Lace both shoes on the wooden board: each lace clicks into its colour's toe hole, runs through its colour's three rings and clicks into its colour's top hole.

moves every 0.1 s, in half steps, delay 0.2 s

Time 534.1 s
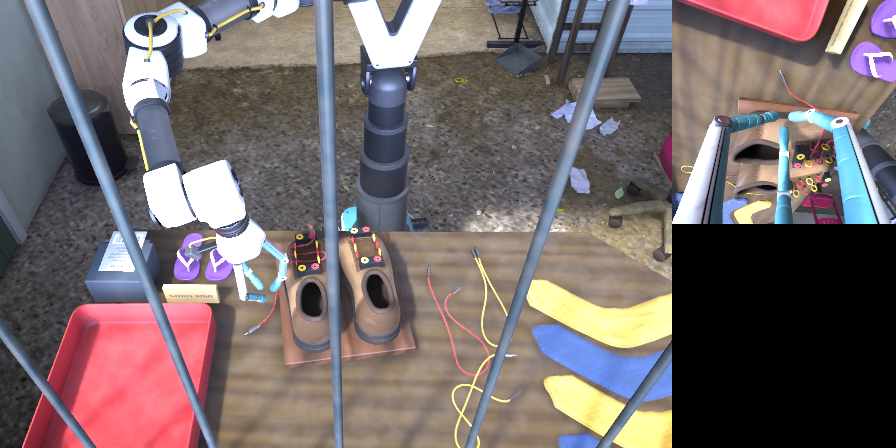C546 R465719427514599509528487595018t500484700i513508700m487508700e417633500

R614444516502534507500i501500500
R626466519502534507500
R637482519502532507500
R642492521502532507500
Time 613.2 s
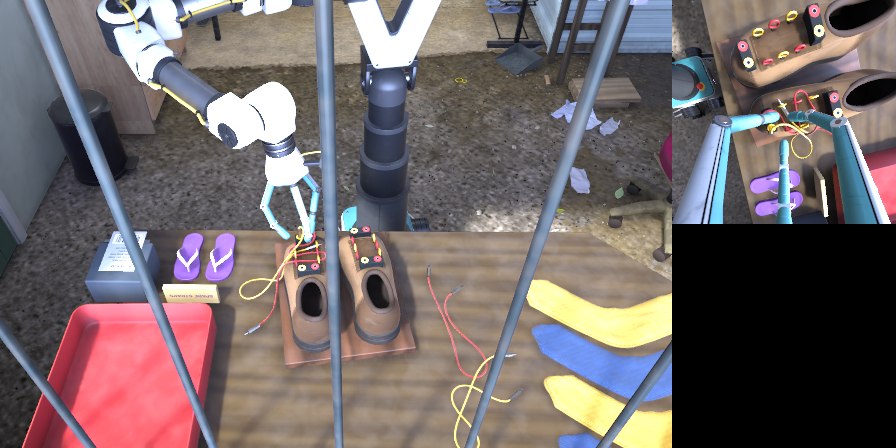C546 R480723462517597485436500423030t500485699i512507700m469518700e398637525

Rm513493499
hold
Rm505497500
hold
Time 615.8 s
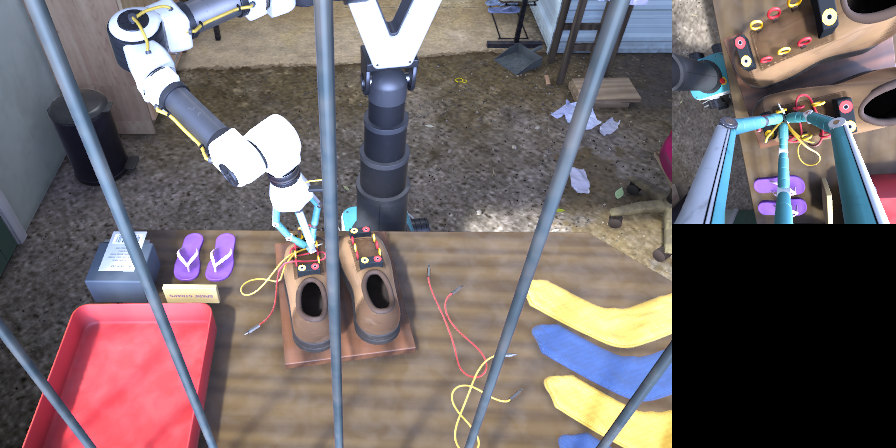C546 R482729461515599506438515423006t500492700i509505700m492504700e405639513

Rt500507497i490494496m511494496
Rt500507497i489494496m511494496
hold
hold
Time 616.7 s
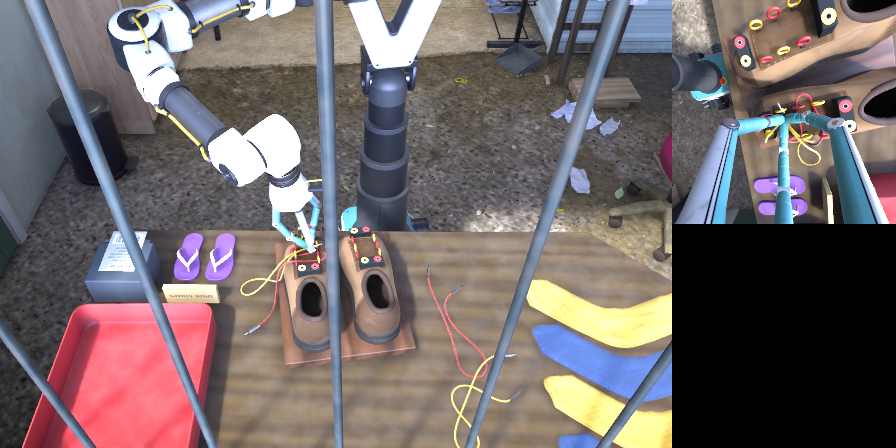C546 R482729461513599505435512425001t500495699i507504699m494503699e406638512

R510490508493528523500t500507497i490495496m511494495
Rt500508497i489494496m512493495
Rt500509496i488493495m513492494
hold
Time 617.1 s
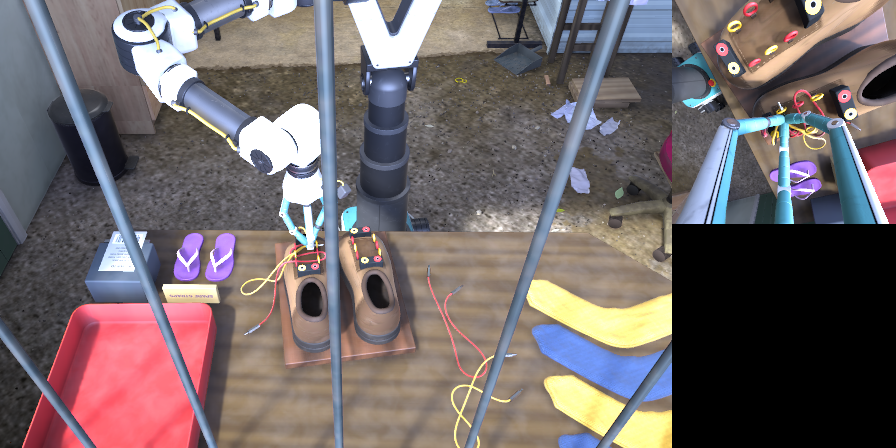C546 R482728462498600500421498438000t500495699i506504699m496503699e410636507

hold
R504498501
Rt500510497i487493495m514492494
Rt500500501i500500501m501499500
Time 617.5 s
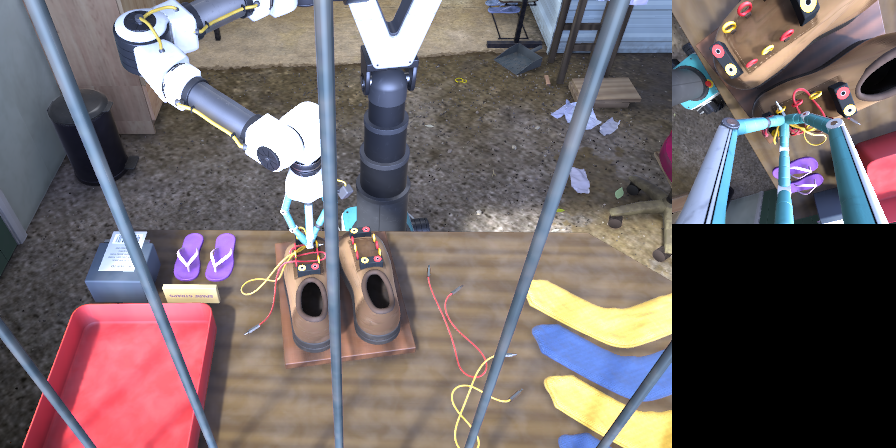C546 R482728462497600500420497439000t500495698i505503698m496503699e410636507

Rt500502501i498499501m503498501
Rt500503501i497498501
Rt500505500i495497500m505496500
Rt500507499i498499499m506496498
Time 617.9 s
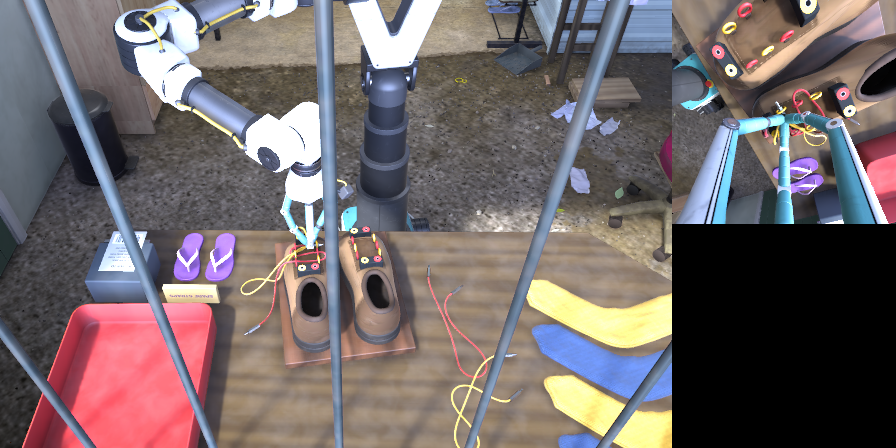C546 R482728462497600500420497439000t500495700i506504700m495503701e410636507

R500498500502492505500t500507497i492495496m509494496
R498498499506472511500t500510496i487492495m514491494
R495498496512452518500t500510496i487492495
R493498495517436522500t500511495i487492494m514491493e537490461
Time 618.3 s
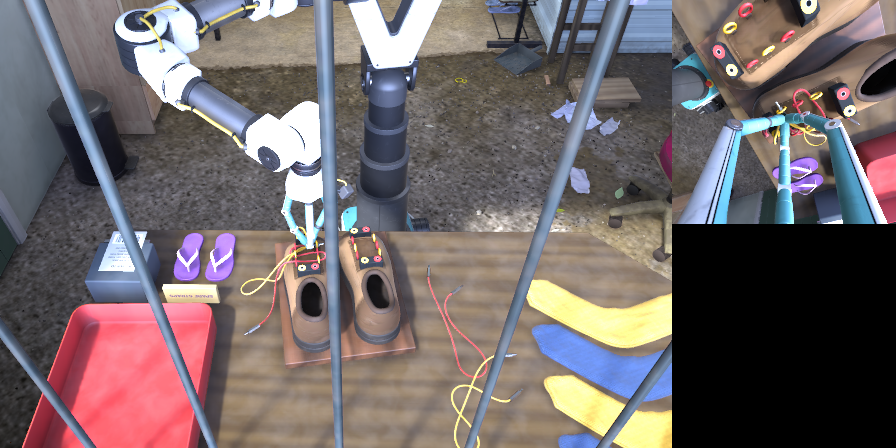C546 R482728462496600500422497438000t500496700i506504700m496504701e411636506

R493500495520436521500t500512495i485491493m516490492e539490459
R495504496517446517500t500508497i490494496m511493495
R499508497513464511500t500510497i489493495m513492494
R504506500508480507500t500511496i487492494m514491493
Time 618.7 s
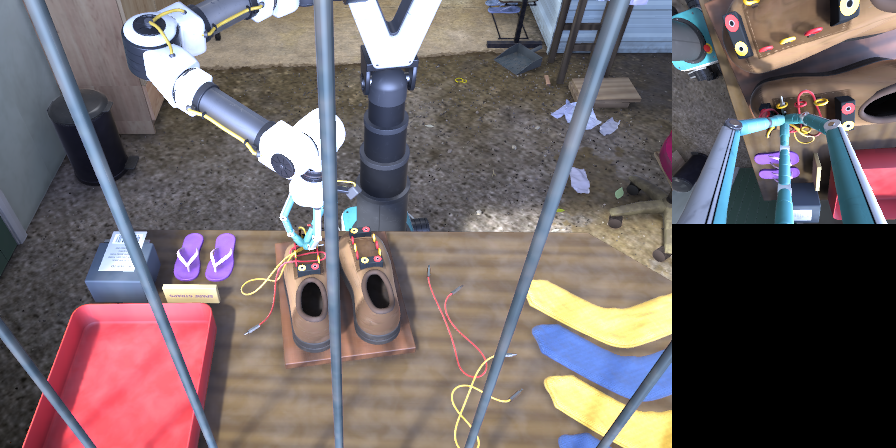C546 R480728461483598506448496415000t500496700i505503700m496503701e418635499

R510504502t500510496i489493495m513492494
R514502503t500509497i491494496m511493495
R514502503i490493496m512492495
Rt500510496i488492495m514491494
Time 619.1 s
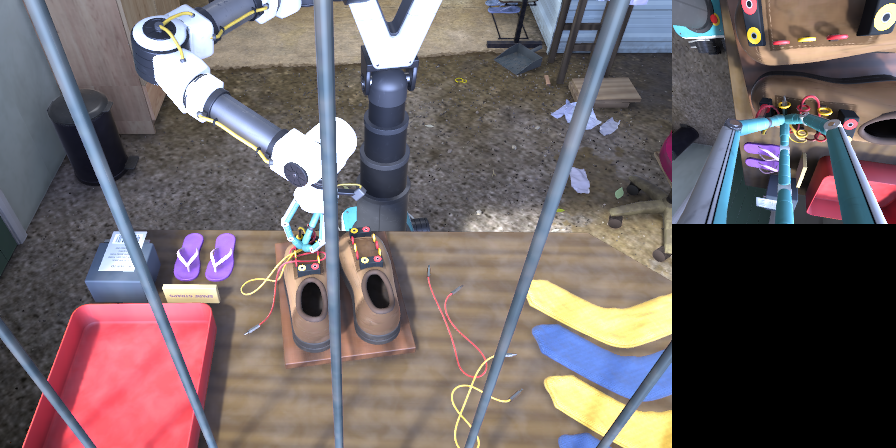C546 R480729461478597508459499409000t500496700i504504700m496503701e421635496

R509500504t500511496i487491494m515490493
Rt500512495i486490493m517489492
Rt500513494i485489492m519488491
Rt500514494i483487491m520487490
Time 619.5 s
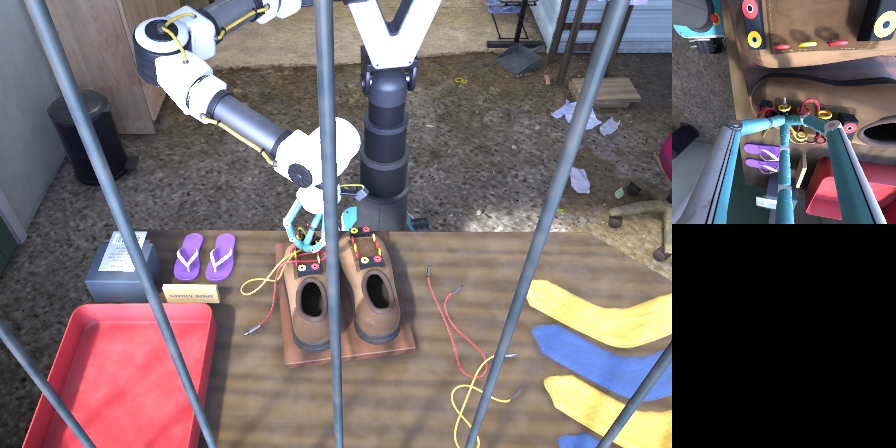C546 R480729461478597508459498409000t500497700i503505700m496504701e422635496

hold
R509500504i484487492
R514500503
hold
hold
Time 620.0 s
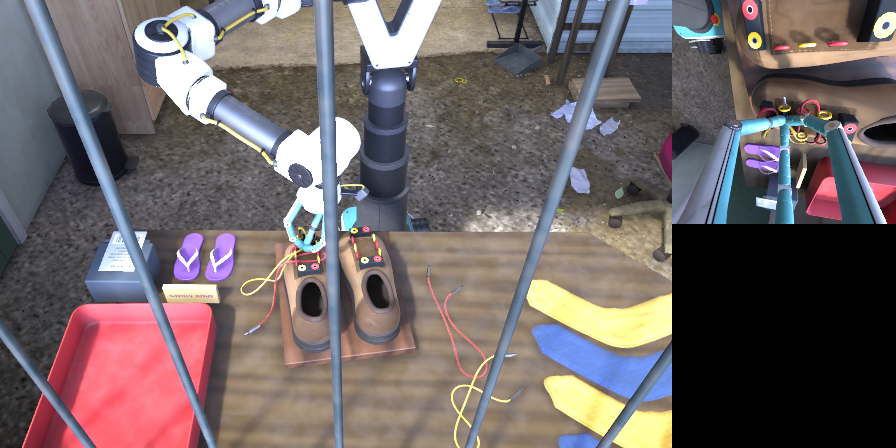C546 R481730461478597508459498409000t500497699i502505700m495503701e422635496

R512498502
hold
hold
R507496503t500517493i481484489m526486487
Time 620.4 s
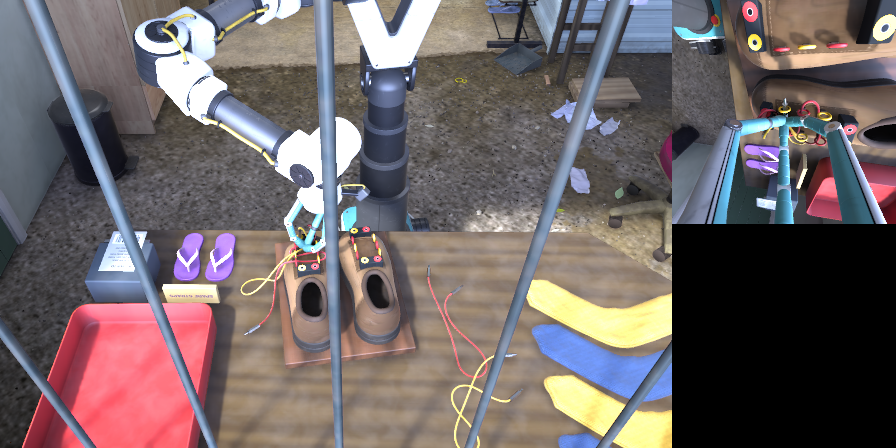C546 R481730461478597508458498409000t500497699i501506700m494503701e422635495

R505490504t500528487i469476480m538479478
R503484503t500530485i466474477m542477474
R503476503t500531484i465474476m543476473
R503474503t500531484i465473476m544477472
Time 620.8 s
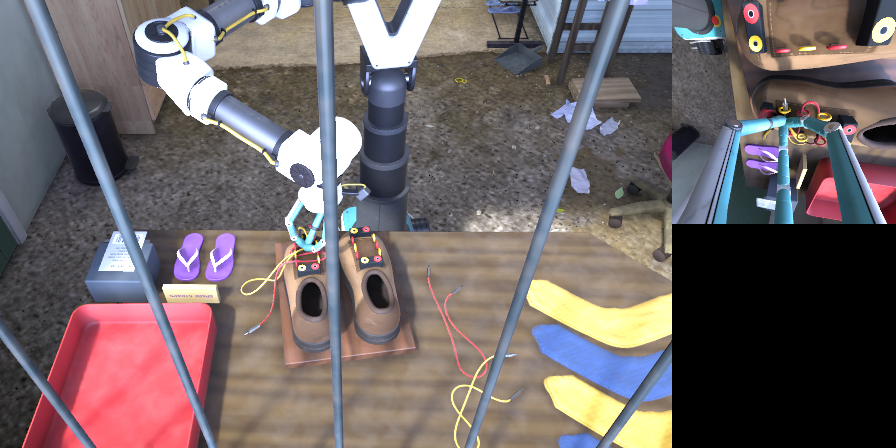C546 R482729461478597508459499409000t500499699i499506699m494501701e422635495

R503476503t500528485m546482472
Rt500514493i493481492m525497487
R504490501m521500490
Rt500512494
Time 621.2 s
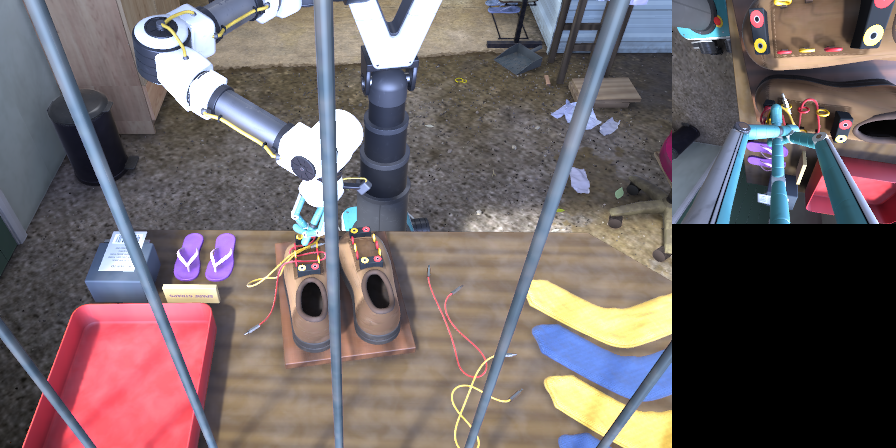C546 R482725461478597508459499409041t500520688i467496682m517478685e422634496

Ri497483494m522500488
R501498503t500477511i535505517m480524513
Ri536505517
Rt500479509
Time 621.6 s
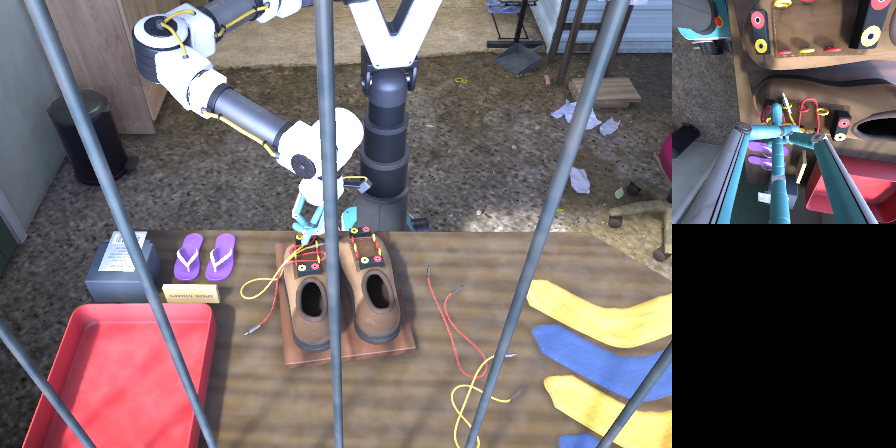C546 R482725461478597508459499409038t500519690i469497685m515479688e422634496

Rt500505498i504491500m514505496
Rt500515493i492484493m527497489
Rt500526486i480477482m539490478
Rt500527484i478475479m540489475
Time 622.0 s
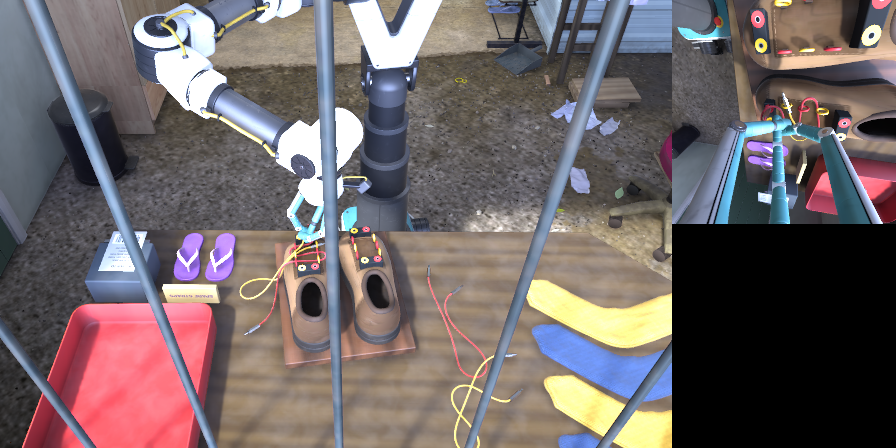C546 R482725461478597508459499409013t500508696i482502693m501487696e421634496

Rt500521488i486478485m533493480
Rt500513492i496482493m522499488
Rt500476511i538506519m478524515
hold
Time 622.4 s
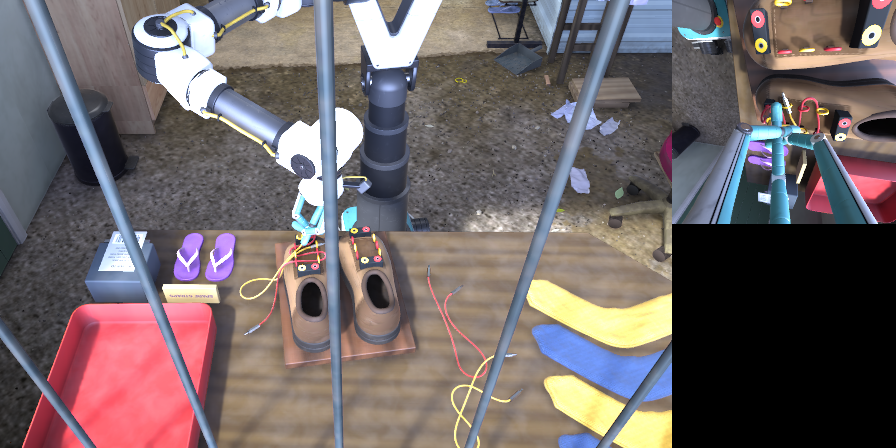C546 R482725461478597508459499409046t500522689i465495681m520477685e421634496

Ri535505516
hold
Rt500507498i502490500m516504496
Rt500519491i488482490m531496486
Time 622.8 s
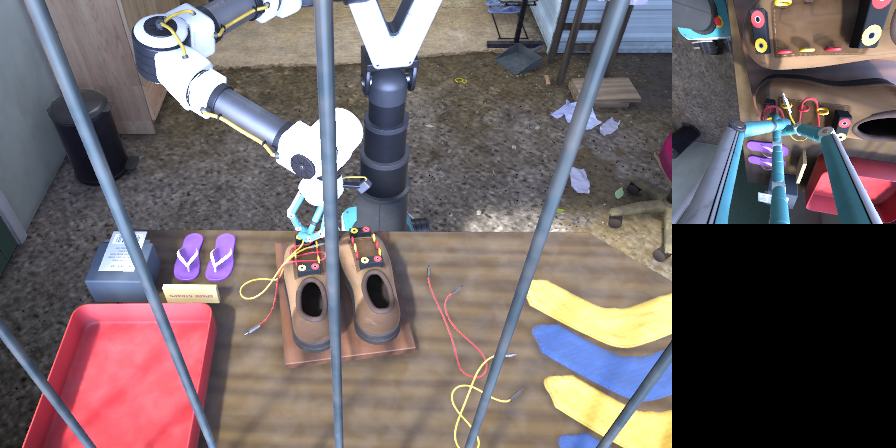C546 R482725461478597508459499409009t500505697i485502694m499487697e422634496

Rt500529484i476475479m543488474
Rt500527484
Rt500518489i489479487m530495482
Rt500511494i499484496m519501490
Rt500476511i538507519m478524515
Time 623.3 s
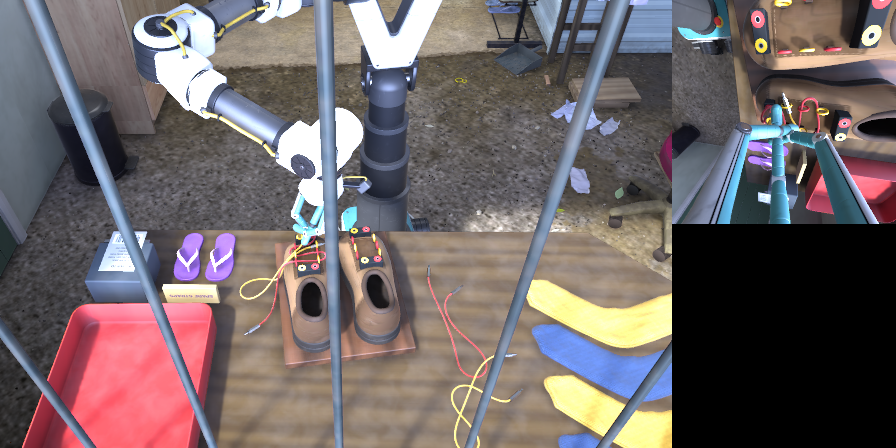C546 R482725461478597508459499409046t500522689i464495681m520477685e422634496

hold
hold
hold
Rt500503500i507493502m511507498
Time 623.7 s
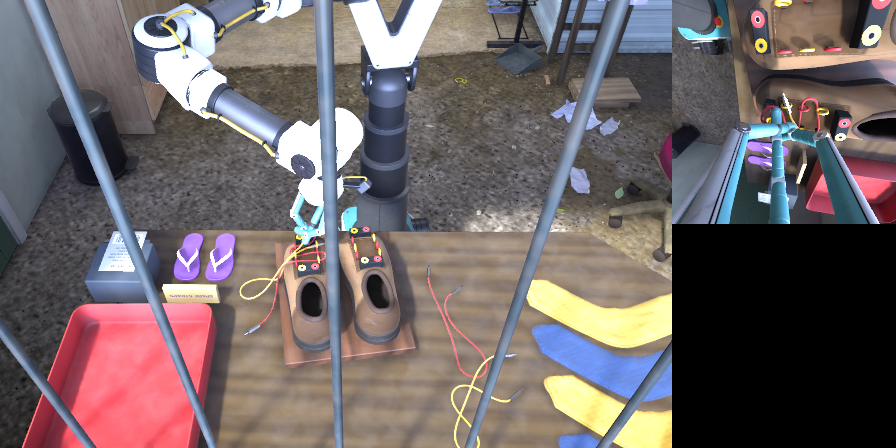C546 R482725461478597508459499409011t500506697i484502694m500487697e422634496

Rt500515494i492484493m527498489
Rt500526486i479476482m540490477
Rt500527484i477474479m541488474
Ri484478484m534492479
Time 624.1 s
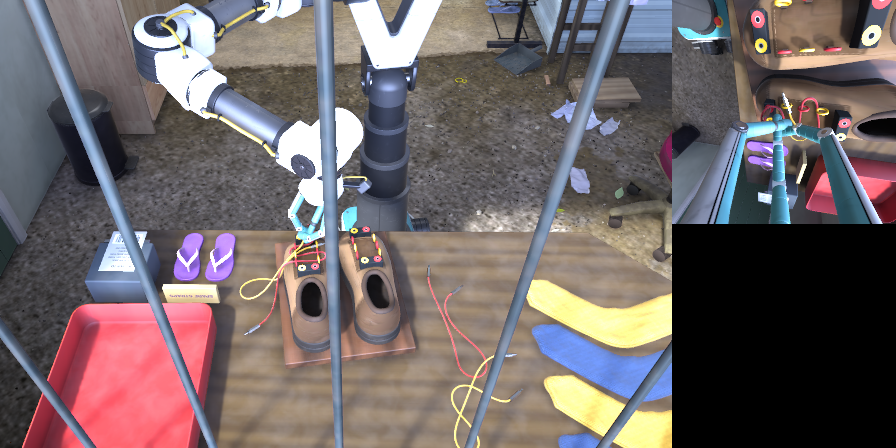C546 R482725461478597508459499409023t500513694i477500690m507484693e422634496

Rt500513492i495482492m523499487
Rt500476511i538507519m478524515
hold
hold
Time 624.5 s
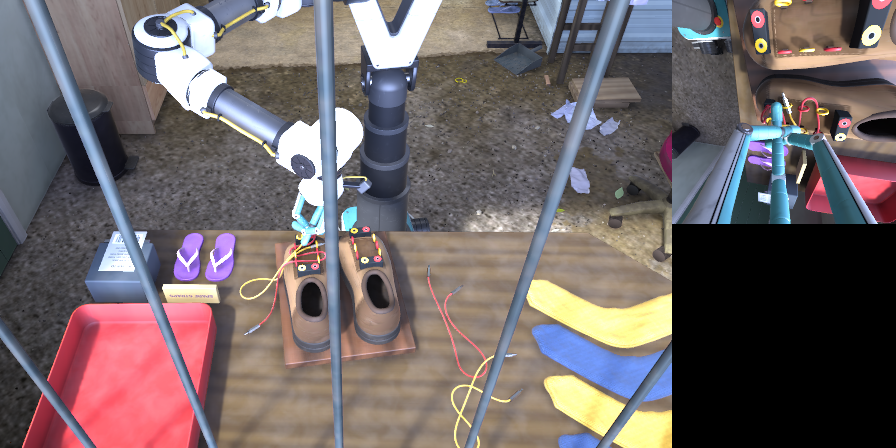C546 R482725461478597508459499409041t500520690i467496684m517478688e422634496

hold
Rt500507498i502490499m516504496
R506494502497500503500t500504498i502496500m511500496
R513488505489498506500t500494501i512501503m500506500
R525488508481496510500t500482502i523507505m488513502
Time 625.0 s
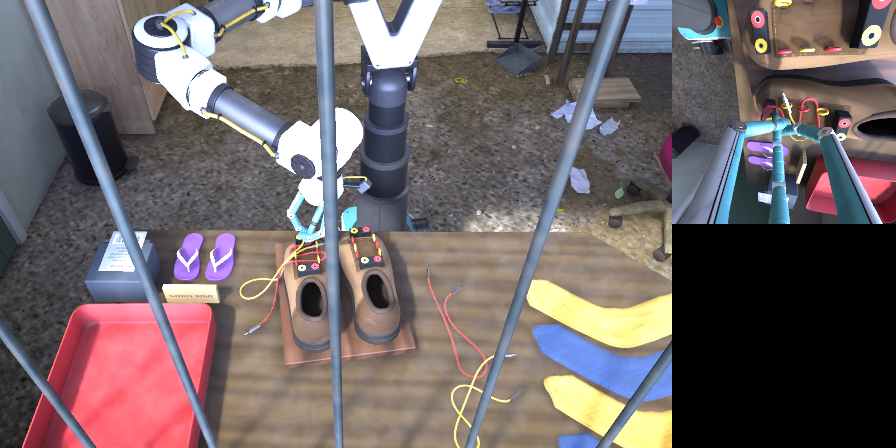C546 R482725461478597508459499409011t500507697i484502694m500487697e422634496

R536492512473494513500t500479503i527509506m485515503
R542500512473494515500
R541506511475494516500i514500503
R531506508480496512500m501507500
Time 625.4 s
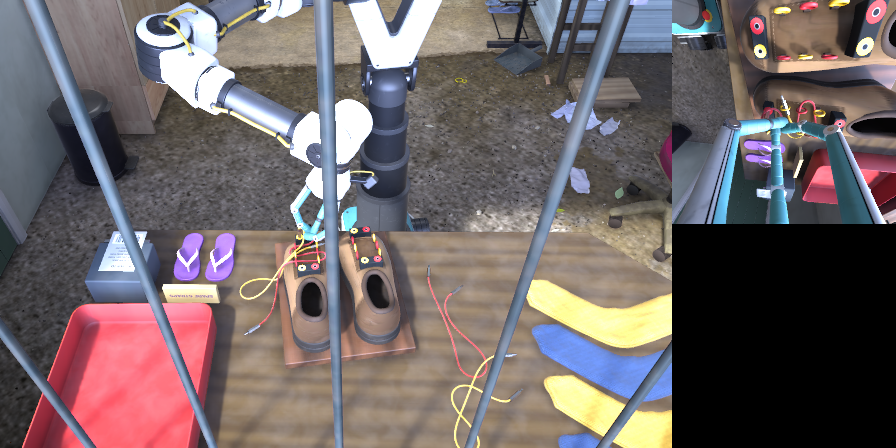C546 R485724461473596497461486409010t500489699i505509698m487498699e426632493

hold
hold
hold
hold
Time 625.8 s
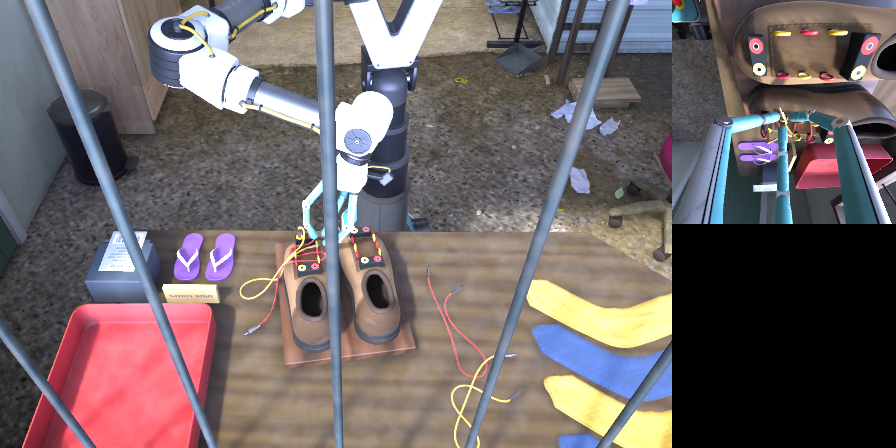C546 R490725462467593486464474410016t500485699i513508700m487507699e430632489

hold
Rt500499500i501500500m487507501
Rm483510503
Rm483510502
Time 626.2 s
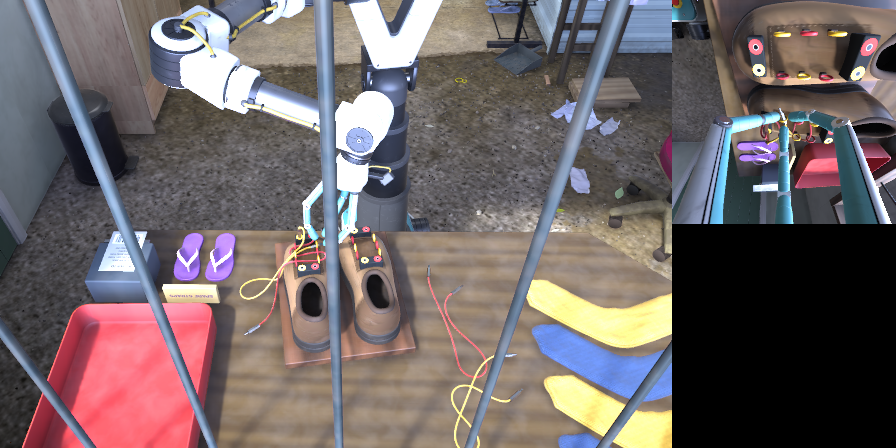C546 R490725462467593486465474410019t500485699i513508700m484509700e430632489

Rm484510501
Rm485509499
Rm486508499
Rm486508498
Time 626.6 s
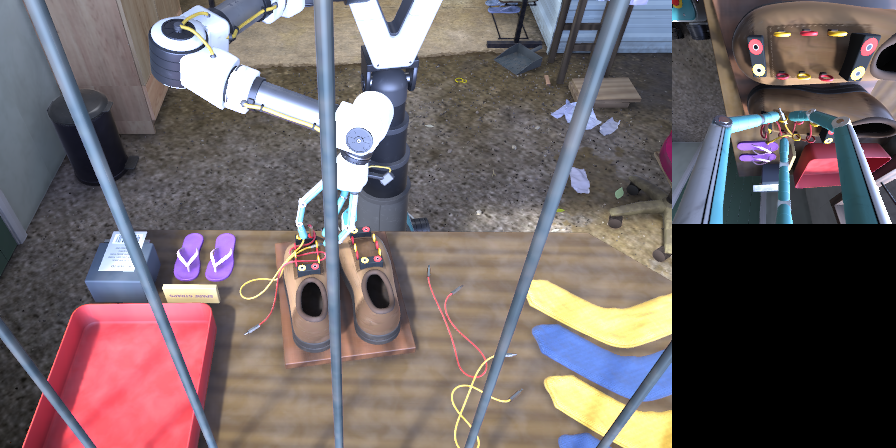C546 R490725462467593486464474410037t500485699i513508700m462522702e430632489

hold
hold
hold
R499504504498484506500
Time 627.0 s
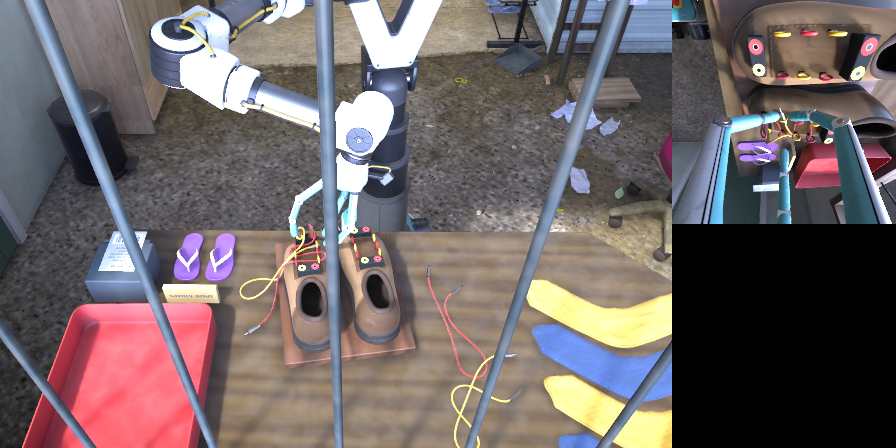C546 R490725462467593486464474410048t500485699i513508700m448530700e430632489

R496512505498468510500
R495518509497456514500
R493520508497456514500
R493520506498468510500
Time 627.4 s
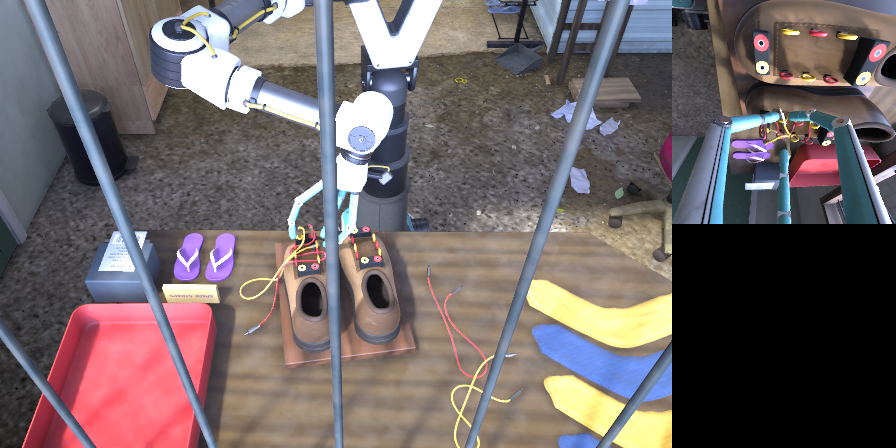C546 R489726462466592481478472406048t500485699i513508700m448530700e431632489

R496518505
R499512504
hold
hold
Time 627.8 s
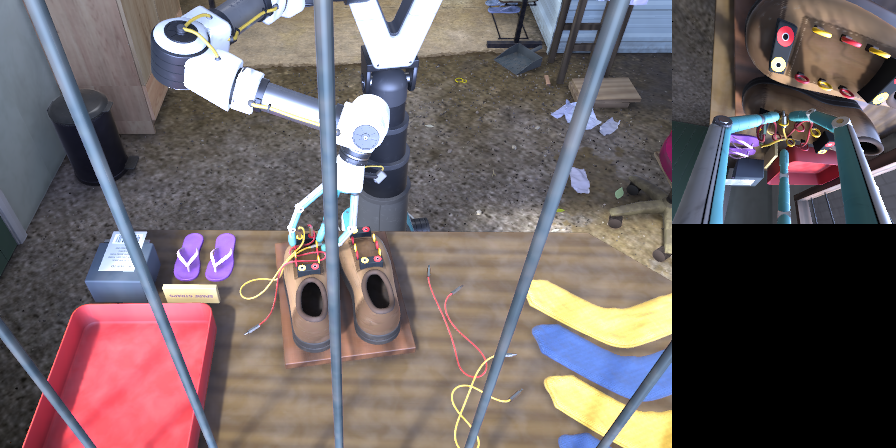C546 R487730462465590475493471405048t500485699i513508700m448530700e431633489

hold
Rt500507500i494497500
hold
hold
Rt500503500
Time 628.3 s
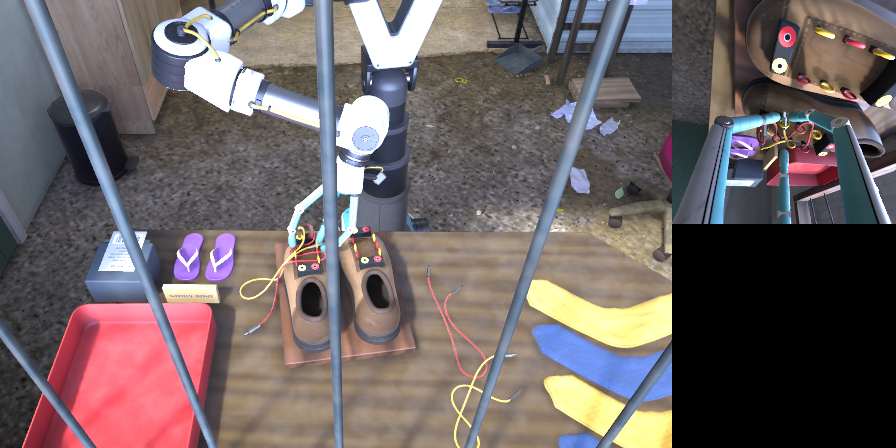C546 R487730462465590475493471405042t500489700i509506700m448530700e431633489

Rt500504499i497497499
Rt500506499i496496499
Rt500507498i496495498
Rt500507497i495494498
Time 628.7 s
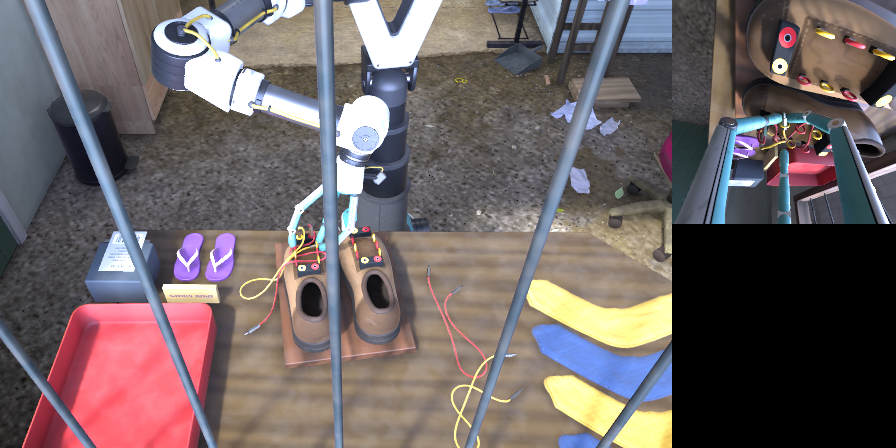C546 R487730462465590475493471405040t500490700i508505700m448530700e431633489

Ri495494497
Rt500507496i495493497
Ri495492496
hold
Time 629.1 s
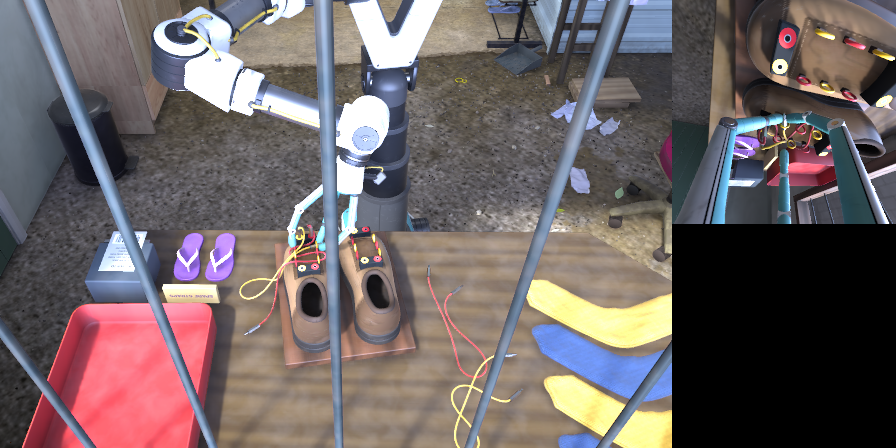C546 R487730462465590475493471405039t500491699i508505700m448530700e431633489

Rt500507498i495491496
hold
R504496501
R509496504
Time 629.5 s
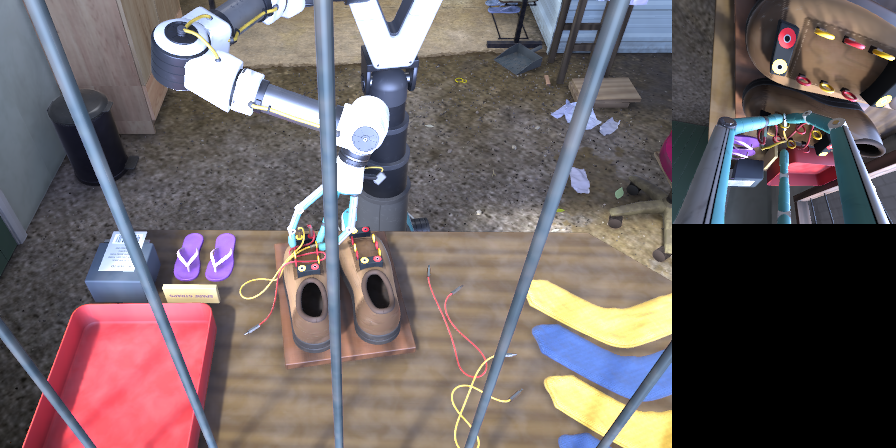C546 R487730462465590475493471405039t500491699i508504699m448530700e431633489

R516496504501500498500
R521494506502502494500
R522494509501502492500
R521494508501504492500
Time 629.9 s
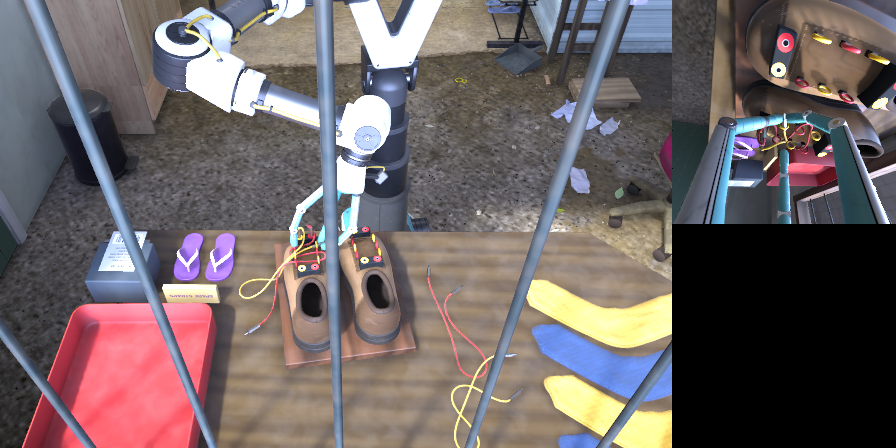C546 R489730462466591476492471404039t500492699i508505699m448530700e432633489

R516494508
hold
hold
hold
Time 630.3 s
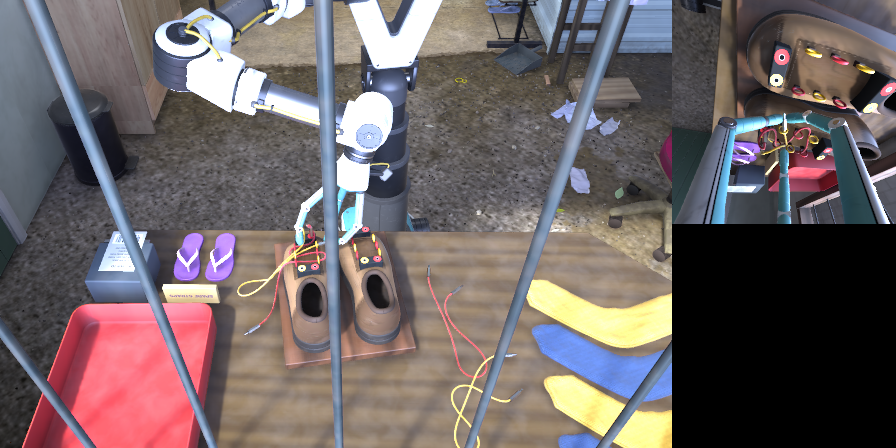C546 R492729463468592477490472404039t500492699i508505699m448530700e432633488

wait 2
R507500505
R510502508
R515502512
R518502515
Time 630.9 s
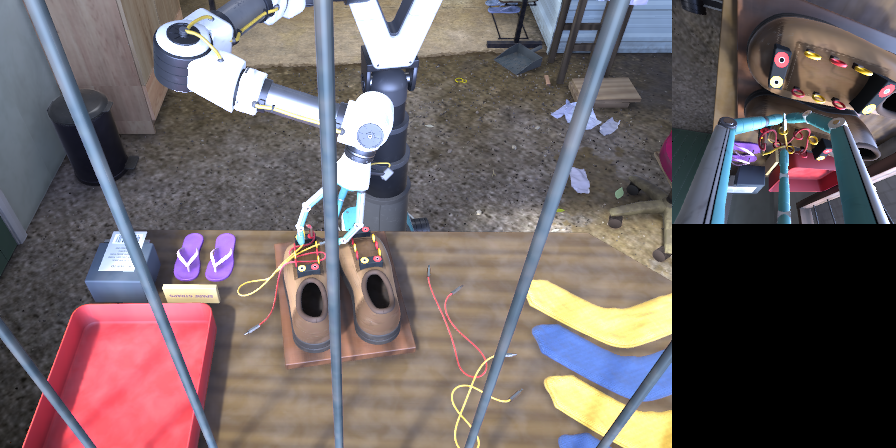C546 R493730464469592477490472404039t500492699i508505699m448530700e432633488

R522496515501502498500
R524488511502504494500
R525474501508510484500
R523464492515518473500
